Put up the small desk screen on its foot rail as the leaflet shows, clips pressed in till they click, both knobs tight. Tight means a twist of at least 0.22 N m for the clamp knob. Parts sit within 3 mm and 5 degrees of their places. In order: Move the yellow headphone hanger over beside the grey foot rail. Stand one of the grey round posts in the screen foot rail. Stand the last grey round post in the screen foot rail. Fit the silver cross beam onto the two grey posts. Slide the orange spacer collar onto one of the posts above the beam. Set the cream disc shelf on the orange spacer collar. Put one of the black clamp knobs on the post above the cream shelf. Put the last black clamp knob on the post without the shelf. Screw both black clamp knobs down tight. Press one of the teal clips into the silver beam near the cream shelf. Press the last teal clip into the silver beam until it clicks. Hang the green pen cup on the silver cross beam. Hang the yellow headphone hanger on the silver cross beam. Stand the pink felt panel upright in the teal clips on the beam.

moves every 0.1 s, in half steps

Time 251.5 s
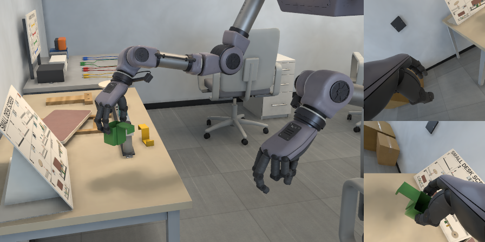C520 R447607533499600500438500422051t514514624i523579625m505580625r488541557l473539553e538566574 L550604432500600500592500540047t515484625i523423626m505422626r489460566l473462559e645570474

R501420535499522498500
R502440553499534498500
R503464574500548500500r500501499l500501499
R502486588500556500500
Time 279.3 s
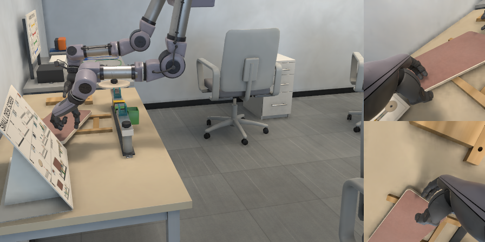C520 R367633678493546411502589546044t515517624i523575625m505576625r489540566l473538559e452568706 L392634597502597524600500492042t515482624i523425625m505424626r489460566l473462559e491575605

R500532500503500495500t500503500i500498500 L501534502
R499522498i500501500 L500522500
R501520496 L500516500
R500516494 L502514499
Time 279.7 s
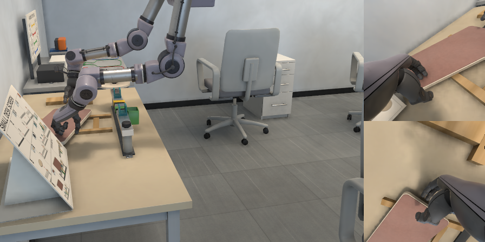C520 R367638678493547412503589546042t515518624i523576625m505575625r489540566l473538559e449566706 L392638597501597524600501493042t515482624i523425625m505425626r489460566l473462559e491575605

R499512490 L502514499
R498506484 L500510500
R498502478i500499500 L501506502m500500499
R499500473
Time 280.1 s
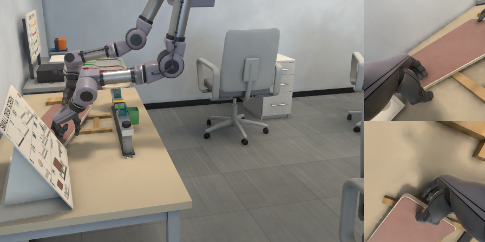C520 R367639674493547412503588547042t515518624i523576625m505575625r489540566l473538559e448565703 L391640597501597524600501493042t515482624i523425625m505425625r489460566l473462559e490575604

R499500473 Lm500499500
R499500480
R499500488
R500500494 Lm500499501
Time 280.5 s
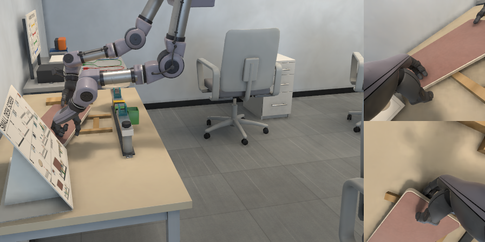C520 R367639670493547412503588547042t515518624i523575625m505575625r489540566l473538559e447565700 L391640597501597524600501493042t515482624i523425625m505425624r489460566l473462559e490575604

hold
R500500500
Lm500499501
Rt500501500i500498500m500498500
Rt500505500i500495500m500495500
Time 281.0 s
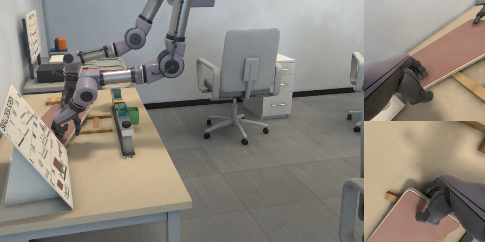C520 R367639670493547412503588547040t515519624i523574625m505574625r489540566l473538559e447565700 L392640597501597524600501493042t515482624i523425625m505425625r489460566l473462559e490575604

Ri500495500 L500500500m500499501
Rt500504500i500495500m500495500
Rt500504500i500495500m500495500 L501498502m500499501
Rt500504500i500495500m500495500 L502496501
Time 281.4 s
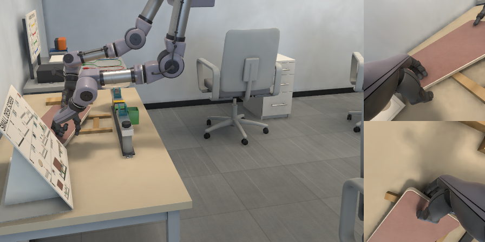C520 R367639670493547412503588547028t515525624i522567625m505568625r489540566l473538559e447565700 L391639597501597524600501493042t515482624i523425625m505425625r489460566l473462559e490575604

R500498500t500504500i499495500m500495500 L502494501
Rt500504500i499495500m500495500 L500492500
Rt500504500i499494500m500499500 L500484500
Rt500504500i500500499m500501500 L498476501
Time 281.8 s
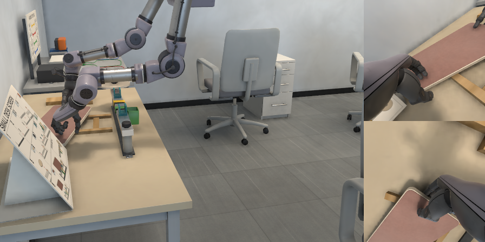C520 R367639670493547412503588547019t515529624i522562626m505564625r489540566l473538559e447565700 L392637597501597524600500493043t515482624i523425625m505424626r489460566l473462559e491575605

Rt500504500i500501500 L500476500m500500499
Rt500505500 L500480500
R500498500t500505500 L500484500
Rt500501499i500497499m500499499
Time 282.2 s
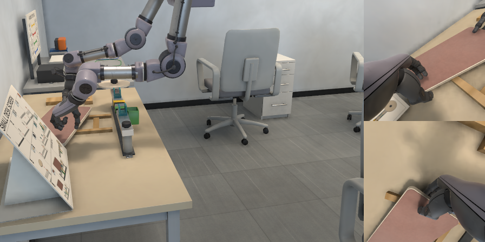C520 R367638670493547412503588547018t515533625i522565626m505566626r489540566l473538559e447565700 L392633597501597524600500493043t515482624i523425625m505424625r489460566l473462559e491575605

Rt501512496i499491497m500492497r500500499l500500499
Rt502524491i499485495m500487495r500500497l500500497
Rt504532485i499482493m500484493
Rr500500497l500500498 L500498500
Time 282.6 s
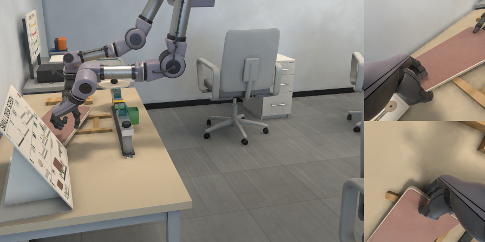C520 R367638670493546412503589546014t515535624i522563625m505564625r489540563l473538556e448565700 L392633597501597524600500493043t515482624i523425625m505424625r489460566l473462559e491575605

R498500507499498504500i499482494r500500497l500500498 L498490499
R493500514496496509500t504530486l500500498 L496478499
R487498528494490518500r500500497l500500498 L490456501
R481492536492486525500 L486438502
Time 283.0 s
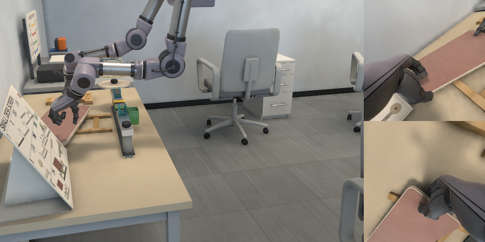C520 R365638673494543410493590543013t516535624i522563626m505563624r489541560l473538554e448565703 L390626597501597524600501493043t515482624i523425625m505424625r489460566l473462559e491575605

R477484539492484533500i498481493r500501497l500501498 L482424501
R476474533493484537500 L481418499
R478468520495484536500m500488495r500501498l500501498 L481420499499500498500
R479466506498484538500 L479424499499500496500
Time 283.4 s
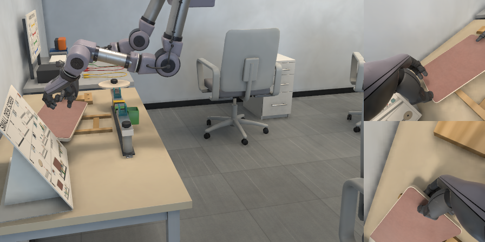C520 R360632678494537407466586537013t517535624i522563626m505561624r488542557l473539552e451567710 L387609597502597524600500493043t515482624i523425625m505424625r489460566l473462559e487574606

R482466496496484538500 L471434499499496488500
R485466490494484539500r500501499l500501499 L467452498495492481500
R489468488494486539500 L459474500492488469500
R493470489492486539500 L454490500489484459500
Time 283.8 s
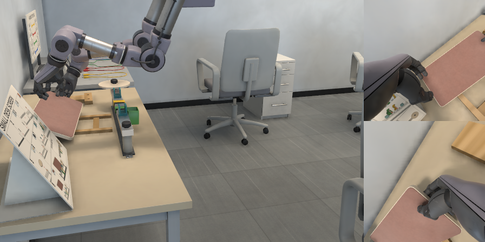C520 R358625676495533406440574529013t517535624i522563626m505561624r488543556l472540551e455569712 L380601597517596521598483500043t515482624i523425625m505424625r489460566l473462559e473570609

R502472493492488539500 L448496499486482454500
R510474497490490540500t500531486m500489496 L449500501486482454500
R521478503489494538500 L454500500487484458500
R527482507491498536500 L460502498486486462500
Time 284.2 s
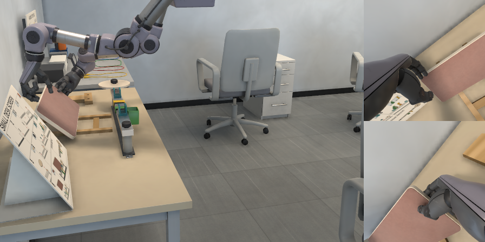C520 R360620676493525403420556521013t516535624i522563626m505562625r488543556l472540551e462572716 L371600596545588516587453515043t515482624i523425625m505424625r489460566l473462559e451556609

R524486506493500527500 L469500500489490472500
R516492504494500516500 L482500501493494483500
R507496502496500509500 L492502500498496492500
hold
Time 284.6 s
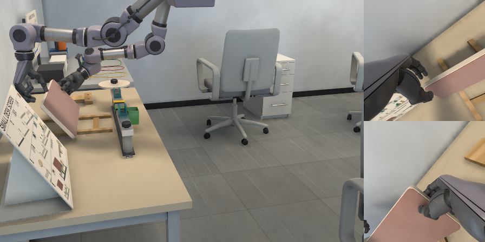C520 R363618676490521403414548519013t516535624i522563626m505562625r488543556l472540551e468573719 L368600596554583514580444521043t515482624i523425625m505424625r489460566l473462559e440546608

hold
R500500500 L500500500
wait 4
R499500498
hold
hold
hold
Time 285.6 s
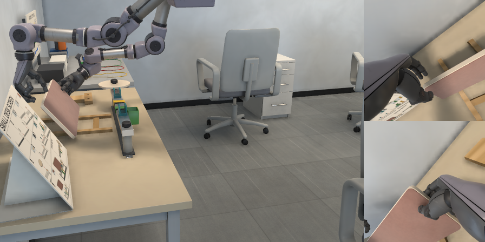C520 R363618676490521403414547519013t516535624i522563626m505562625r488543556l472540551e468573719 L368600596554583515580444521043t515482624i523425625m505424625r489460566l473462559e440546608

L498506501499502498500t500497500i500503500m500503500
L496514499501504498500t500493499r500500499
L498524501503508497500t500499500i500500501m500501500r500500499
L500530500505508497500t500498500i500501500m500501500
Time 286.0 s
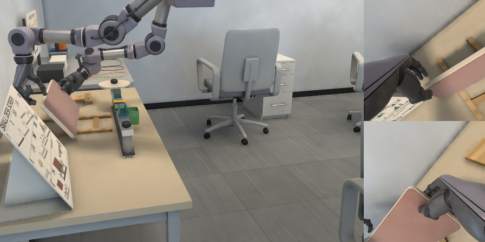C520 R363618676490521403414547519013t516535624i522563626m505562625r488543556l472540551e468573719 L367604596556581514580442517037t515478624i523426626m505426625r489460565l473462559e439544607

L507530504t501488498i499507499m500507498r500500498l500500499
Rt501530486 L513530503502502499500t500501501i500501500m500501501r500500501l500500501
L520528505t500504501m500499501l500500501
L518526504
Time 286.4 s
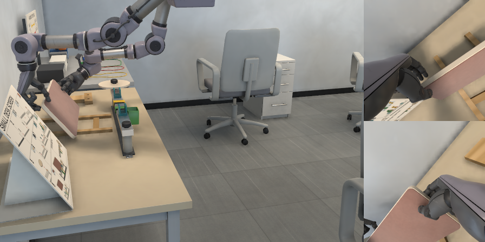C520 R363618676490521403414547519013t515535624i522563626m505562625r488543556l472540551e468573719 L370610597557581514579441515035t515478624i523428625m505428626r489460566l473462560e440546607

L513520503
L509512502
hold
hold
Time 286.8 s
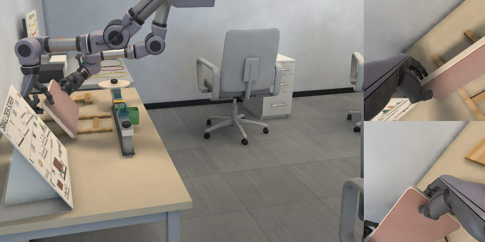C520 R363618676490521403414547519013t515535624i522563626m505562625r488543556l472540551e468573719 L372612598557581514580441515037t515479625i523427626m505428626r489460566l473462560e442548607

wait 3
L502504499t500496500i500504500m500504500
Lt500494500i499506500m500506500
L502504499
Lt500495500i499506500m500506500
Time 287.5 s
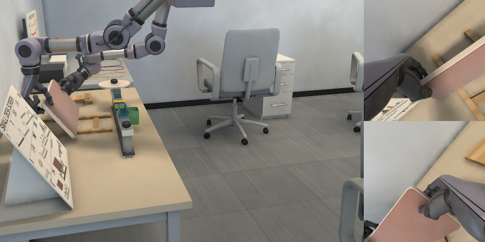C520 R363618676490521403414547519013t515535624i522563626m505562625r488543556l472540551e468573719 L372613598557581514580441515026t515474625i522433626m505433626r489460566l473462560e442548607

Lt500495500i499506500m500506500
Lt500495500i499506500m500506500
Lt500495500i499506500m500506500
Lt500498500i499506500m500506500
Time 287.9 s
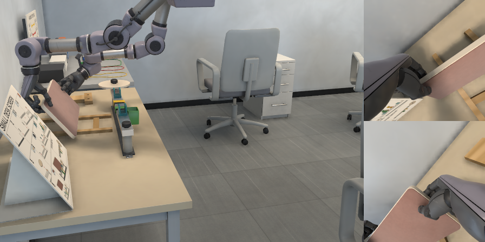C520 R363618676490521403414548519013t515535624i522563626m505562625r488543556l472540551e468573719 L372613598557581514580441515015t515470625i522439626m505439626r489460566l473462560e442549607

Li500502499m500502499
Lt501488496i500505498m500504497r500500498l500500499
Lt502477492i499508496m500508495r500500497l500500497
Lt503472489i499512495m500512494r500500497
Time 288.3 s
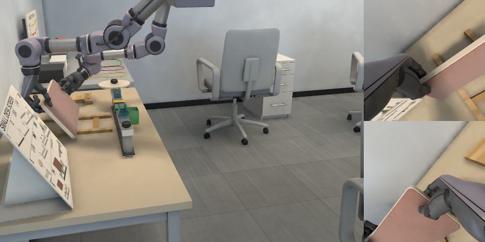C520 R363618676490521403414548519013t515535624i522563626m505562625r488543556l472540551e468573719 L372613598557581514580441515012t515468624i522441625m505441625r489460564l473462558e443549608

L500500500t503474490i499513495r500500497l500500497
Lr500500497l500500498
R500498500 L500498500r500500497l500500498
R500494500 L500494500r500500497l500500498
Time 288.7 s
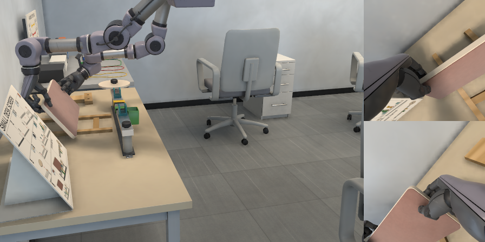C520 R363618676490521403414548519013t515535624i522563626m505562625r488543556l472540551e468573719 L372613598557581514580441515012t515468624i522441625m505441625r489460560l473462555e443549608

R499488498 L500486500
R498474494499500502500 L499472496499500502500r500499497l500499498
R497460488499500504500 L497458490
R495446481498498509500m500486494 L497442482499500504500
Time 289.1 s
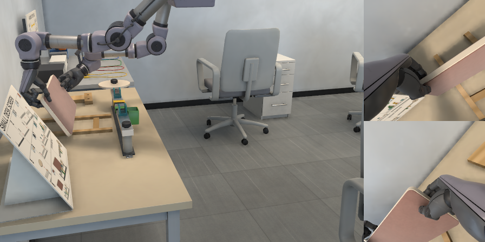C520 R363613675490521403413546519013t513535624i522562625m505563625r488543556l472540551e470574718 L372608597556582513581443515012t515468624i521441625m505441625r488459557l473462553e444550608

R490432471497498511500 L495428472498500509500r500499499l500499498
R486422462495498514500 L495416464497498511500
R486420454496498516500 L495412458495498514500
R484422455494498518500 L495414458494498516500
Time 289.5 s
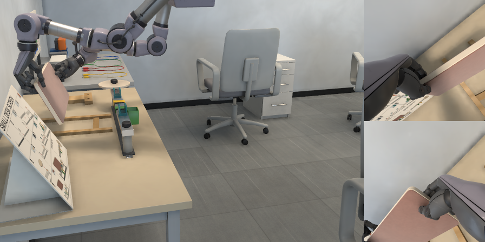C520 R361598668489517402409539517013t513535624i522562625m505563625r488543556l472540551e471574713 L371592590548587512585451517012t515468624i521441625m505441625r488458556l472461551e445552606

R483424457493498520500 L494414460494498518500
R478428464494498524500 L494418469495498522500
R478436471493498527500t504530486 L494426477494498524500
R479450483492498525500 L496442486493498522500
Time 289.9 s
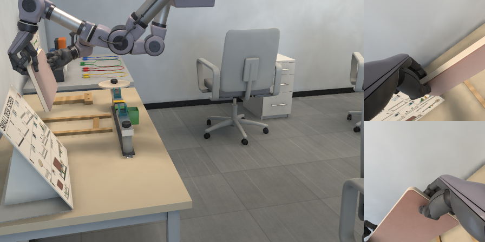C520 R356581660488510401403522514013t514535624i522562625m505563625r488543556l472540551e468574708 L369573582530595508593469521012t515468624i521441625m505441625r488458556l472461551e446553604

R483464490493498522500 L497456495493498520500
R486476495494498518500 L498470499496498516500
R491484498497498511500 L498482501498500509500
R496494499500500506500 L498492501499500502500
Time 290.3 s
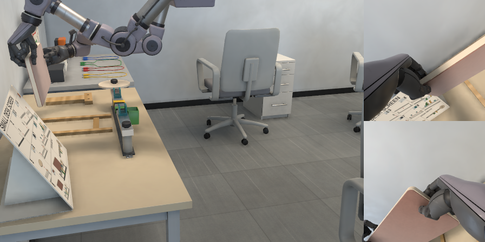C520 R353577659489506401401512512013t514535624i522562625m505563625r488543556l472540551e465573709 L368568582520598505595479522012t515468624i521441625m505441625r488458556l472461551e448554605

hold
Rt505530486
hold
B499500500
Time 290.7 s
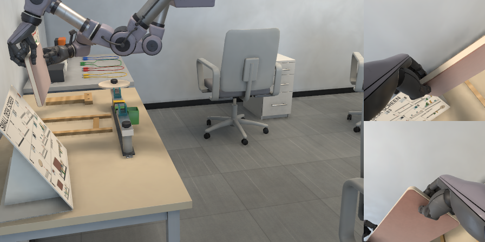C520 R353577659489506401401511512013t514535624i522562625m505563625r488543556l472540551e465573709 L368568582521598505595479522012t515468624i521441625m505441625r488458556l472461551e448554605

B494499500
B484497500
B472494499
B460492499
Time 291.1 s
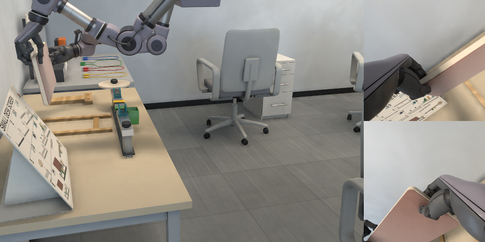C520 R361577662489506401401511512013t514535624i522562625m505563625r488543556l472540551e471573711 L376568584521598505595479522012t515468624i521441625m505441625r488458556l472461551e453554607

Lt504474490m500511496r500499499l500499500 B450490499
B443489499
B438487498
B436487498
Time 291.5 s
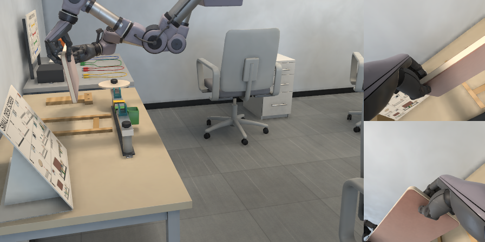C520 R384577671488506401401511512013t515535624i522562625m505563625r488543556l472540551e493573719 L399568594521598505595479522012t515468624i521441625m505441625r488457555l472460551e476554616

B434486499
B436487499
B439488499
B445489498
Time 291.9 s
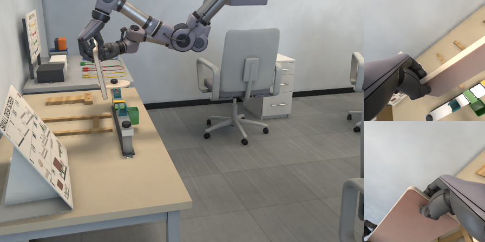C520 R407577680488506401401511513013t515535624i522562625m505563625r488543556l472540551e520573729 L422568602521598505595479521012t515468624i521441625m505441625r488457555l472460551e501554625

B453490499
B463492499
B474495499
B486497499
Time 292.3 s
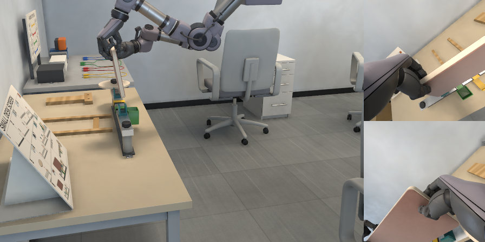C520 R424577686487506401402511513013t515535624i522562625m505563625r488543556l472540551e536573735 L439568609521598505595479521012t515468624i521441625m505441625r488457555l472460551e517554631

hold
hold
hold
hold
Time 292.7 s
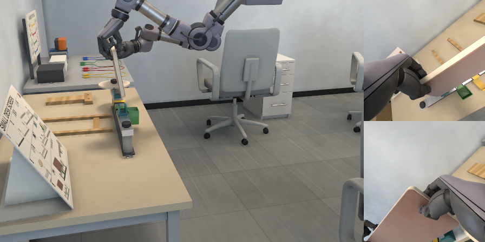C520 R424577686487506401402511513013t515535624i522562625m505563625r488543556l472540551e537573735 L438568609521598505595479521012t515468624i521441625m505441625r488457555l472460551e518554632

hold
Lt505473490m500511495
hold
hold
R502500491499500504500 L506500492499500504500
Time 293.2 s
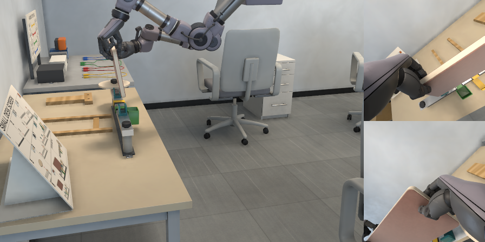C520 R424577686487506401402511513013t515535624i522562625m505563625r488543556l472540551e537573735 L438568609521598505595479521012t515468625i521441625m505441625r488457555l472460551e518554632

R506502482497500511500 L512500484497498511500
R512508468495498520500t505530486 L523502471494498518500
R514512459493498527500 L530504463494498524500
R509518464493498522500 L527512468495498522500
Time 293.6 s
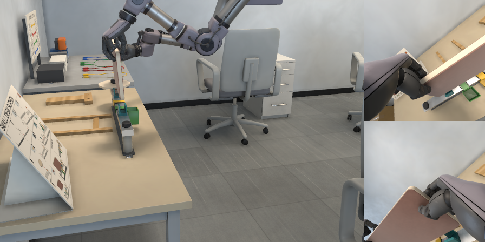C520 R426578680488501401401499512013t515535624i522562625m505563625r488543556l472540551e537573733 L442568603508600502597492522012t515468625i521441625m505441625r488457555l472460551e526560629

R506520476496500516500 L519518478496498516500
R502518491498500509500 L508518492
R499514498 L501512498
L498506499500500500500
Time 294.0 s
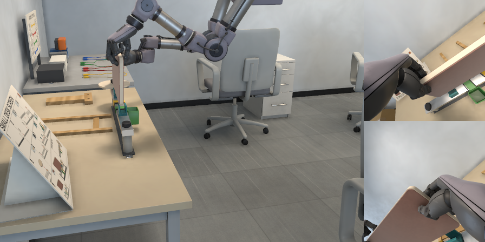C520 R427582677488498401401492512013t515535624i522562625m505562625r488543556l472540551e536573733 L444572601501600500597499523012t515468625i521441625m505441625r488457555l472460551e532564628

R499502498
hold
R500500500 L500500500
hold
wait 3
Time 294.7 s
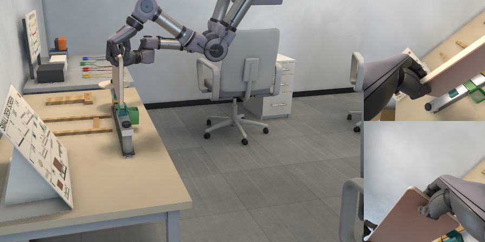C520 R427582677489499401401492512013t515535624i522562625m505562625r488543556l472540551e536573733 L444572600501600500597499523012t515468625i521441625m505441625r488457555l472460551e532565628

R500498500501500498500 L498496501501498498500
R498496501503500495500 L498496501503498495500
R498494501502500493500 L498496499502500493500
R498498501500500494500 L498500499500500494500
